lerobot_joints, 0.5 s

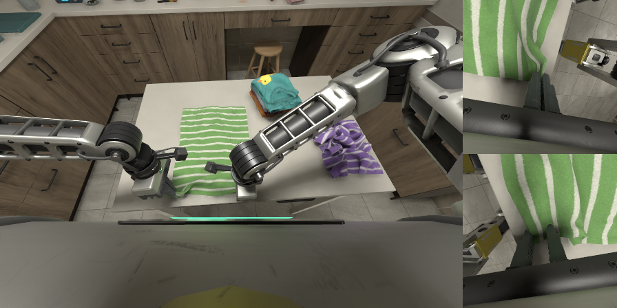R joints 82 14 -122 123 -118 68 24, 240 -33 854, 2 0 -100, 100 6 2, 21. L joints 75 61 -111 136 -107 66 -9, 220 175 885, -20 -15 -97, -98 -5 21, 2. Torso joints 480. Base. Head 0 62. Camera 104 0 1333, 47 0 -88, 0 -100 0
{"right_j1.pos": 82.1, "right_j2.pos": 13.5, "right_j3.pos": -121.8, "right_j4.pos": 123.0, "right_j5.pos": -117.7, "right_j6.pos": 67.5, "right_j7.pos": 24.4, "right_grip.pos": 19, "left_j1.pos": 74.8, "left_j2.pos": 60.7, "left_j3.pos": -111.4, "left_j4.pos": 135.9, "left_j5.pos": -107.5, "left_j6.pos": 66.0, "left_j7.pos": -9.3, "left_grip.pos": 2, "t1.pos": 479.5, "forward.pos": 0.0, "left.pos": 0.0, "turn_left.pos": 0.0, "pan.pos": -0.1, "tilt.pos": 62.0}

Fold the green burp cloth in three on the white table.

{"right_j1.pos": 82.3, "right_j2.pos": 13.4, "right_j3.pos": -122.0, "right_j4.pos": 122.7, "right_j5.pos": -118.9, "right_j6.pos": 67.8, "right_j7.pos": 24.7, "right_grip.pos": 9, "left_j1.pos": 74.8, "left_j2.pos": 60.7, "left_j3.pos": -111.4, "left_j4.pos": 135.9, "left_j5.pos": -107.5, "left_j6.pos": 66.0, "left_j7.pos": -9.2, "left_grip.pos": 0, "t1.pos": 479.4, "forward.pos": 0.1, "left.pos": 0.0, "turn_left.pos": 0.0, "pan.pos": -0.1, "tilt.pos": 62.0}
